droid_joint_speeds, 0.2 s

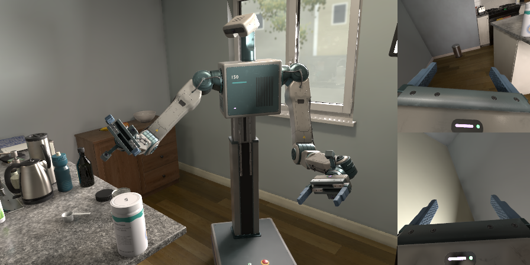R joints 24 47 88 -47 10 38, 735 -536 388, 92 14 36, 23 55 -80, 110. L joints 31 -5 75 -121 53 -81, 785 35 142, 65 -74 -17, -75 -58 -32, 110. Torso joints 791. Camera 1565 -358 617, -96 5 -28, 7 100 -6

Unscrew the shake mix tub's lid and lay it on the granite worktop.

[-0.08, -0.20, 0.23, 0.66, -0.76, -0.59, 0.00, 0.18, -0.12, -0.46, 0.13, -0.28, -0.51, 0.00, 0.000]
